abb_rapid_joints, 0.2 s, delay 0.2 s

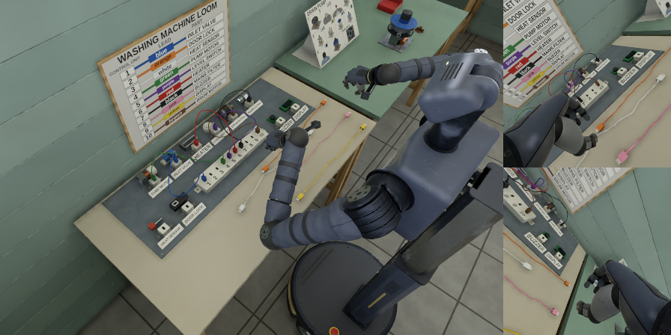R joints 66 82 -74 138 36 -77 53, 447 -349 266, 11 -34 -94, 99 6 10, 16, tips 15 25 124, 16 69 125, 6 43 74, -10 40 66, -21 39 59. L joints 33 21 -48 117 18 -91 49, 488 34 174, -2 -10 -99, -99 17 0, 16, tips 15 -25 124, 15 -68 125, 6 -44 75, -10 -40 66, -22 -39 59. Torso joints 784. Base. Camera 13 712 1194, 39 -43 -81, -72 -70 3
T_ROB_R: MoveAbsJ [66.1,81.6,-74.3,138.0,36.0,-77.1,53.3], vmax, fine, tool0;
T_ROB_R: g_MoveTo 15.8;
T_ROB_R: Set_thumb [15.2,25.2,124.2];
T_ROB_R: Set_index [15.6,68.5,125.2];
T_ROB_R: Set_middle [6.5,43.5,74.2];
T_ROB_R: Set_ring [-9.7,40.3,66.1];
T_ROB_R: Set_little [-21.4,39.4,59.2];
T_ROB_L: MoveAbsJ [33.4,21.0,-48.1,116.9,18.5,-90.6,48.8], vmax, fine, tool0;
T_ROB_L: g_MoveTo 15.8;
T_ROB_L: Set_thumb [14.9,-25.2,124.1];
T_ROB_L: Set_index [15.1,-68.1,125.3];
T_ROB_L: Set_middle [6.2,-44.0,75.0];
T_ROB_L: Set_ring [-10.1,-40.2,66.2];
T_ROB_L: Set_little [-21.6,-38.8,59.3];
Set_torso [783.5];
Set_base [0.0,0.0,0.0];

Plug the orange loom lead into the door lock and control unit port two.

T_ROB_R: MoveAbsJ [66.2,80.6,-74.3,137.5,36.0,-78.0,52.9], vmax, fine, tool0;
T_ROB_R: g_MoveTo 16.2;
T_ROB_R: Set_thumb [15.2,25.7,124.2];
T_ROB_R: Set_index [15.5,68.4,125.1];
T_ROB_R: Set_middle [6.5,43.5,74.4];
T_ROB_R: Set_ring [-9.7,40.2,66.0];
T_ROB_R: Set_little [-21.2,39.5,59.3];
T_ROB_L: MoveAbsJ [33.4,21.2,-47.8,116.4,18.9,-90.1,48.5], vmax, fine, tool0;
T_ROB_L: Set_thumb [14.8,-25.3,124.1];
T_ROB_L: Set_index [14.6,-68.8,125.3];
T_ROB_L: Set_middle [6.1,-44.0,74.9];
T_ROB_L: Set_ring [-10.1,-40.2,66.0];
T_ROB_L: Set_little [-21.0,-39.0,59.1];
Set_base [-21.5,0.8,-4.9];
